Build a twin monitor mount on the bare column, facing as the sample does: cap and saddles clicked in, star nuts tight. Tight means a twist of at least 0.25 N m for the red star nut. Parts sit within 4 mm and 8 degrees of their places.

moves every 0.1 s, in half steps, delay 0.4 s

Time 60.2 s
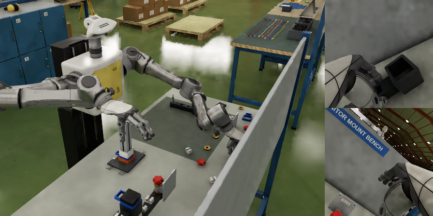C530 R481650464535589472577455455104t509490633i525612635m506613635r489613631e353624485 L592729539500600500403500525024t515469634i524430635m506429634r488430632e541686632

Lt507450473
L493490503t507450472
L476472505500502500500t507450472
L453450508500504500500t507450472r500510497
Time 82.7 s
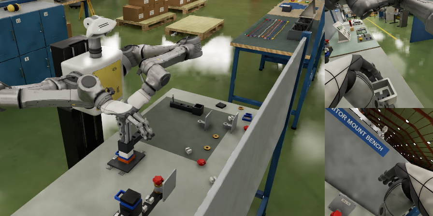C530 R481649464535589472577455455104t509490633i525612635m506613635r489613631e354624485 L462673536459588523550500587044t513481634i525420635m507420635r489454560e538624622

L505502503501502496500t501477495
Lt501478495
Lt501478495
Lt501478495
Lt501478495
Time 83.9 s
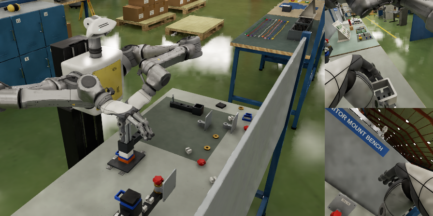C530 R481650464535589472577455455104t509490633i525612635m506613635r489613631e354624485 L462674536461589524550499586045t513481634i525420635m507420635r489454560e538624622

L500526502t501478496
L500532502t501477495
L500544502t501478496
L497554503t501477496e504528493
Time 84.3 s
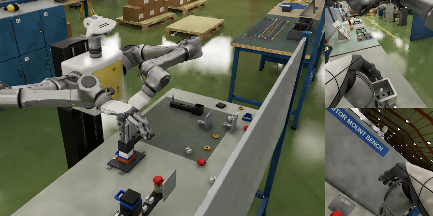C530 R481649464535589472577455455104t509490633i525612635m506613635r489613631e354624485 L462676536461589524550499586044t513481634i525420635m507420635r489454560e538625622

L498558501t501477495e502524492
L500558502t501477495i499509498
L500550502t501477495
L499542504t501477495
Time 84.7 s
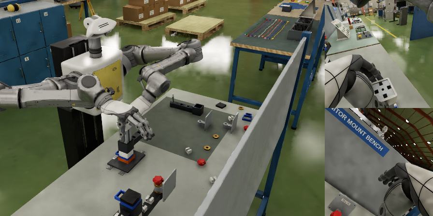C530 R481650464535589472577455455104t509490633i525612635m506613635r489613631e354624485 L462685536461589524551499586045t513481634i525420635m507420635r489454560e539630621

L499528504t501477495
L498514501t501477495
L500504502t501477495
Lt501477495
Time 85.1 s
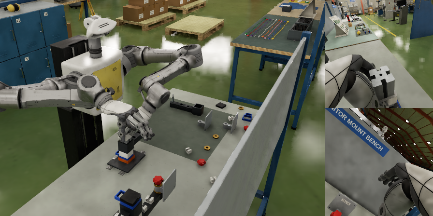C530 R481650464535589472577455455104t509490633i525612635m506613635r489613631e354624485 L462697536461589524551499586045t513481634i525420635m507421635r489454560e539636620

Lt501477495
Lt501477495
Lt500482497i500507499m499508498
Lt500494500i500502500m500503500
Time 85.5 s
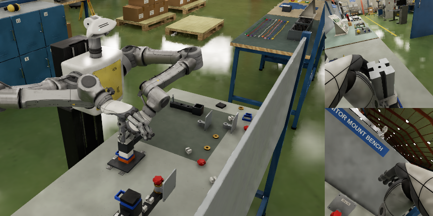C530 R480649464535589472577455455104t509490633i525612635m506613635r489613631e354624485 L462700536461589523551500586045t513481634i525421635m507421635r489454560e539637619

Lt500501500i500499500m500499500
hold
Li500499500m500499500
Lt500500499i500499500m500499500
Lt500502500i500497500m500497500
Lt499506500i500493500m500492500r500501503
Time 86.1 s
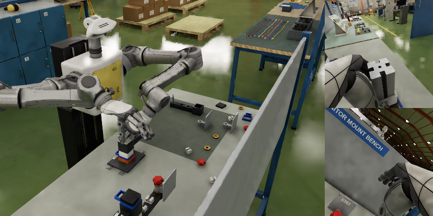C530 R480650464535589472577455455104t509490633i525612635m506613635r489613631e354624485 L462700536461589523550499586048t513484634i526419635m507419635r489454560e539637619

Li500493500r500502506
Lt500502500m500495500r500502508
Li500498500r500501506
Li500499500r500501505
hold
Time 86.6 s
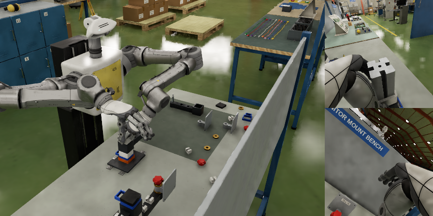C530 R481650464535589472577455455104t509490633i525612635m506613635r489613631e354624485 L462700536461589524550499586057t512488634i526414635m507414635r489455562e539637619

Lr500500502
hold
hold
L499476504
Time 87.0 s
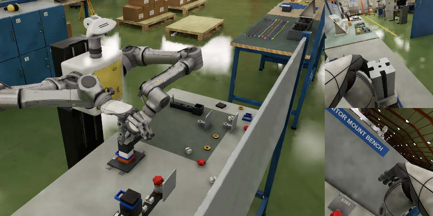C530 R481650464535589472577455455104t509490633i525612635m506613635r489613631e354624485 L462700536461589524550499586061t512488634i526411635m507411635r489457570e539637619

L499456504e497478503
L497466503
hold
L500498502
hold
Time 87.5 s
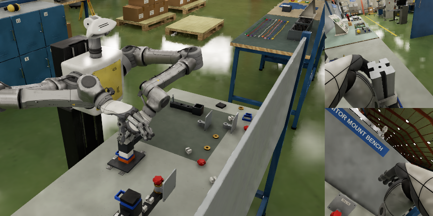C530 R481650464535589472577455455104t509490633i525612635m506613635r489613631e354624485 L462698536461589524550499586061t512488634i526411635m507411635r489456571e539636620

hold
hold
Li500498501
Lt499505501i500493501m500496500r500501505
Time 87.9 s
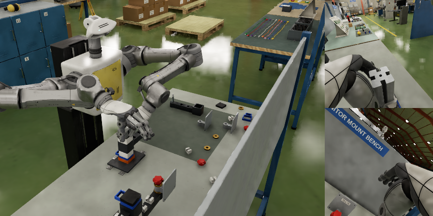C530 R481650464535589472577455455104t509490633i525612635m506613635r489613631e354624485 L462694536461589524550499586061t512488634i526411635m507411635r489456571e539633620

Lt498513501i499486501m500488501r499499526
Lt497518499i499481499m499482500r498471554
Lt498516498m499482500r498441552
Li500492498r500440530
Lr502464507
Li500499500r501481499
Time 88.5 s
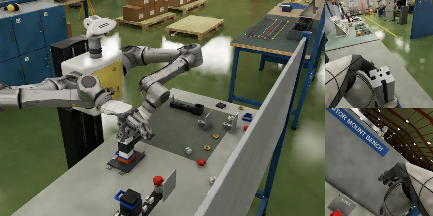C530 R480650464535589472577455455104t509490633i525612635m506613635r489613631e354624485 L462694536461589524550499586074t511494635i526403636m507406636r489458580e539633620

hold
L499482504t501493501i500507501m500503500r500501498
L501456506t502490501i500511501m500506500r500509499
L507426516t502488501i500512500m500509500r500510500
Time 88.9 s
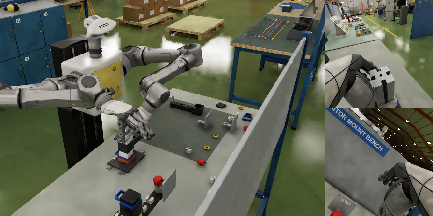C530 R481650464535589472577455455104t509490633i525612635m506613635r489613631e354624485 L462694536461589524550499586104t509510633i525388634m506388636r489395633e539633620

L516402530499500498500t502489500i500510499m500510499r500509500e506450538
L528396549497500495500t502490500i500510500m500511500r500510500e511444560
L539408571495500495500t502490500i500510500m500511500r500511500e518454580
L549432589496500493500t502489500i500510500m500511500r500511500e523468598
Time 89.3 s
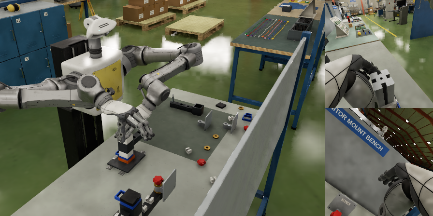C530 R481650464535589472577455455104t509490633i525612635m506613635r489613631e354624485 L463688536461589524550499586091t510502634i525397636m506392636r489395631e540630623

L557454599496500491500t502490500i500510500m500511500r500511500e522480608
L562476605496500491500t500497500i500505500m500510500r500505500e520494616
L562492607496500491500t500498500i500503500m500505500r500504500e517504621
L561504609496500491500t499500500m500500499e510512624
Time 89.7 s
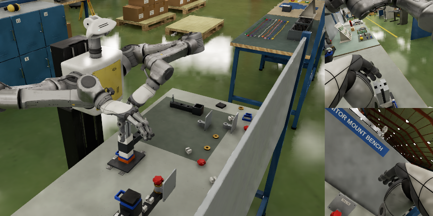C530 R480649464536589472577455455104t509490633i525612635m506613635r489613631e354624485 L470668548464591520550501587064t512489634i525410636m506406636r489408631e543618641

L563514609496500491500t500492499i499506499m500501499e502518626
L562522607496500489500t500499500i500501500m500502500e494522624
L562528605496500489500t500496500i500502500m500501500e484524622
L560532604496500491500t500502501i500498501m500501501e474526621
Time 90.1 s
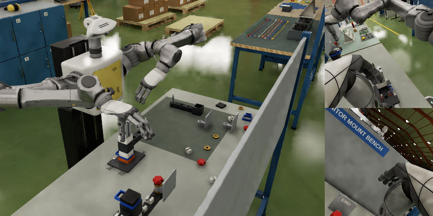C530 R481649464536589472577455455104t509490633i525612635m506613635r489613631e354624485 L482664568470594516549501587050t513483634i525417635m506417635r489416631e546617661

L560538604496500491500t500501500e462522619
L560542604496500489500
L559544602498500489500
L557548599498500491500
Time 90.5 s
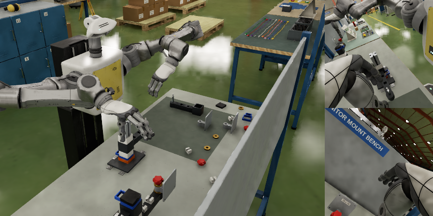C530 R481649464536589472577455455104t509490633i525612635m506613635r489613631e354624485 L495668590477597512548501587044t514479634i525420635m506418635r489417631e544621690

L557552599496500491500
L557554597496500489500
L556556597496500489500
L554560595498500491500
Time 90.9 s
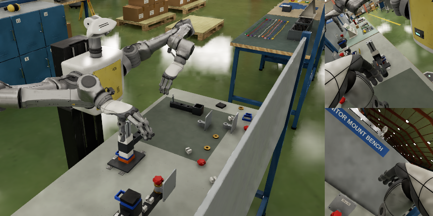C530 R481649465536589472577455455104t509490633i525612635m506613635r489613631e354624485 L509677612484598508548501588045t514480634i525419636m506418636r489417631e534626716

L554564595498500491500
L553568590496500489500
L550572587496500489500
L541578573498500491500
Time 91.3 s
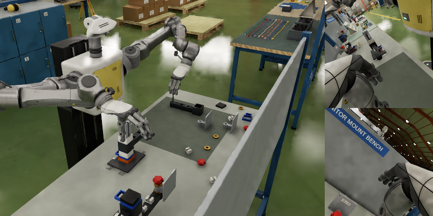C530 R481649465535589472577455455104t509490633i525612635m506613635r489613631e354624485 L521689633491599504548501588045t514480634i525419636m506418636r489417631e518627734

L529584552
L516580528501500496500
L504568511
L499544504
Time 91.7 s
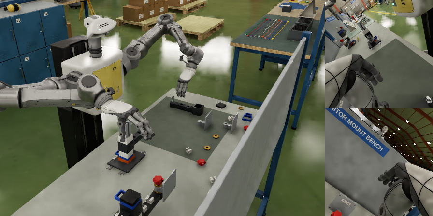C530 R481649465535589472577455455104t509490633i525612635m506613635r489613631e354624485 L533703652497600500548501588045t514480634i525419636m506418636r489417631e507625743

L498518501
hold
hold
hold
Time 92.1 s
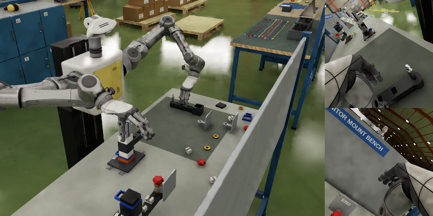C530 R481649465535589472577455455104t509490633i525612635m506613635r489613631e354624485 L537722659499600500548501588045t514480634i525419636m506418636r489417631e509629742

L500508498
L503518497500502498500
L502522499
L498520500
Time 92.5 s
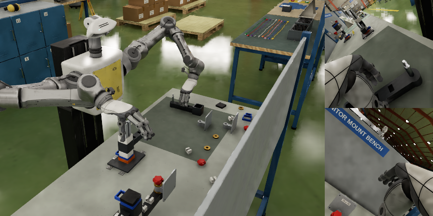C530 R481649465535589472577455455104t509490633i525612635m506613635r489613631e354624485 L537723659500600500547500588045t514480634i525419636m506418636r489417631e510630742

L498516500
L498510501
hold
hold
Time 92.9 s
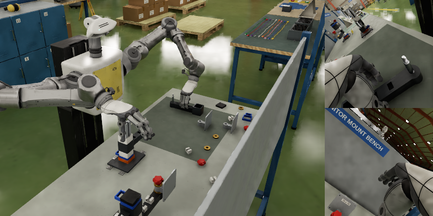C530 R481649465535589472577455455104t509490633i525612635m506613635r489613631e354624485 L538726659500600500548500588045t514480634i525419636m506418636r489417631e512631741

hold
Lt500497500i500505499m500504499r500504500
Lt501495500i500507499m500506499r500505500
Lm500505500r500505500
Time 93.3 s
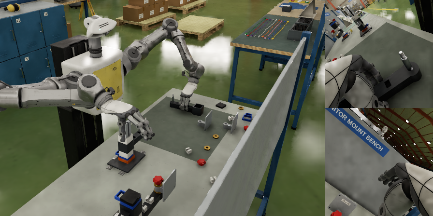C530 R481649465535589472577455455104t509490633i525612635m506613635r489613631e354624485 L538729659500600500548500588045t514480634i525419636m506418636r489417631e512632741

Lt501496500i500504500m500504500r500505500
Lt500497500i500504500m500504500r500505500
Lt500497500m500505500r500505500
Lt501497500i500504500m500504500r500505500
Lt501496500i500499500m500505500r500505500
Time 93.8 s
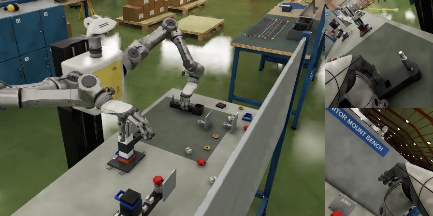C530 R481649465535589472577455455104t509490633i525612635m506613635r489613631e354624485 L538729659500600500548500588035t514476634i525425635m506424635r489423631e512632741

Lt500501500i500499500m501500500r500505500
Lt502481495i499510497m500505498r500503499
Lt504461484i498522492m500510495r500506498
Lt507449473i497528488m499515493r500509497
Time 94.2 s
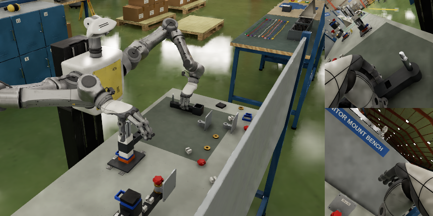C530 R481649465535589472577455455104t509490633i525612635m506613635r489613631e354624485 L538729659500600500548500588028t515473634i525429635m506429635r489429632e512632741

Lt507451474
Lt507451474i498529488m499516494
Lt506452474i501530487r500509497
Lt506452474i499530487
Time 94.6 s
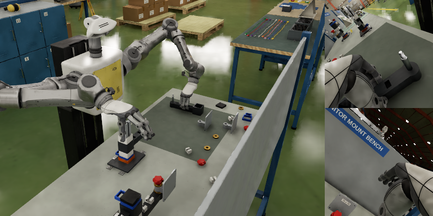C530 R481649465535589472577455455104t509490633i525612635m506613635r489613631e354624485 L538729659500600500548500588024t515470633i524430635m507430635r489430632e512632741

Lt506451474i493528488
Lt506451473
Lt506450473
Lt507449473m500514494
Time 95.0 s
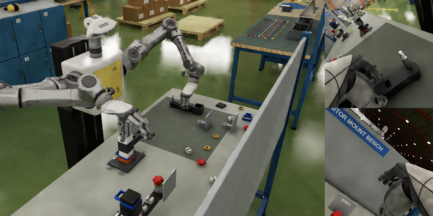C530 R481649465535589472577455455104t509490633i525612635m506613635r489613631e354624485 L538729659500600500548500588023t515470634i527431635m506431635r488431632e512632741

Lt507448473e499514504
Lt507448472i486526488
Lt508448472e499520506
Lt508448472i487527487
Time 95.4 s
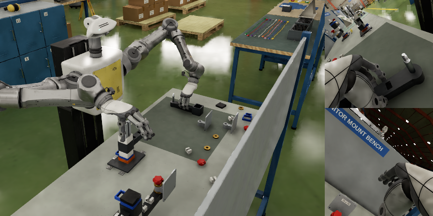C530 R481649465535589472577455455104t509490633i525612635m506613635r489613631e354624485 L538729659501600500548500588023t515472634i535434634m506431635r489431632e512632741

Lt508449472i488528486e499520506
Lt508449473r501510497e496524509
Lt508450473i496529487e496524507
Lt508450473i499528488e496530509
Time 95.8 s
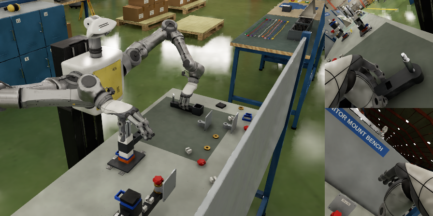C530 R481649465535589472577455455104t509490633i525612635m506613635r489613631e354624485 L538729659500600500548500588023t515471634i531432635m506431635r488431632e512635742

Lt508450473e493536513
Lt508450473i501527488e493544513
Lt507450473i504527489e491550514
L498500500t507450473e488562516
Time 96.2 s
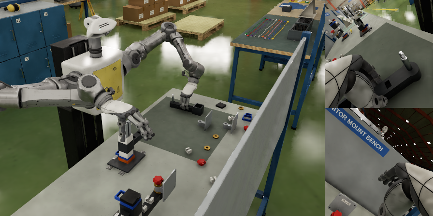C530 R481649465535589472577455455104t509490633i525612635m506613635r489613631e354624485 L538729659500600500549500587023t515471634i520431634m506431635r489432631e510640745

Lt507450473e488580516
Lt507450473e482594514
Lt506450473i504528488m501515493e482600508
Lt506450473e482610500
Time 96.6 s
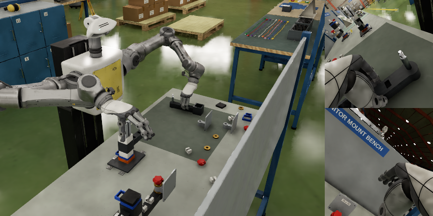C530 R481649465535589472577455455104t509490633i525612635m506613635r489613631e354624485 L538729659500600500548500588023t515471634i517431634m505431635r489432631e508650748

Lt506450474e485594494
Lt506450474e494554492
L498500500t506450474r499509497
Lt506450474
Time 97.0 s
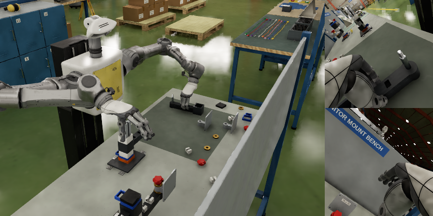C530 R481649465535589472577455455104t509490633i525612635m506613635r489613631e354624485 L538729659500600500548500588023t515470633i521431635m507431635r489432632e503672750

Lt506450474
Lt505450474
R498484501 L498482500t505450474
R498460501 L498456500t505450474
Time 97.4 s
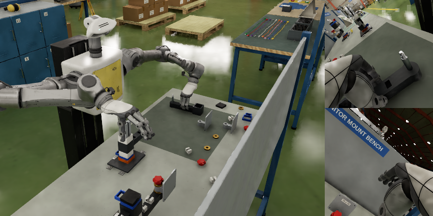C530 R481649465535589472577455455104t509490633i525612635m506613635r489613631e354624485 L538729659500600500548500588023t515471634i521431635m507431635r489431632e502679749

R498432501 L498440500t505450474
R496410499 L498440501t505450474
R496412501 L498458501t505450474
R497434503 L498480501t505450474
R498462501 Lt505450474
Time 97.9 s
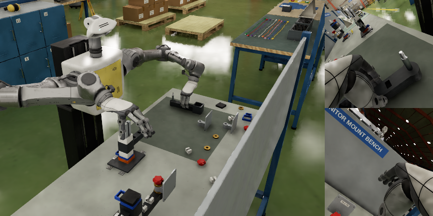C530 R481646465535589472577455455104t509490633i525612635m506613635r489613631e354624485 L538725659500600500548500588023t515471634i521431635m507431635r489431632e503676750

R498484500 Lt505450474
Lt504450474
Lt504450474
Lt504450474
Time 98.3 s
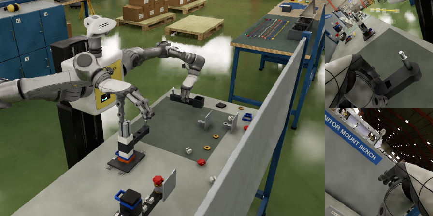C530 R481628465535589472577455455104t509490633i525612635m506613635r489613631e358622483 L538716659501600500548500588023t515471634i521431635m507431635r489431632e503672750

Lt504450474
Lt504450474
L498498500t504450474
Lt504450474
R498498501 Lt504450474r500510496
Lt503450474
Lt503450474
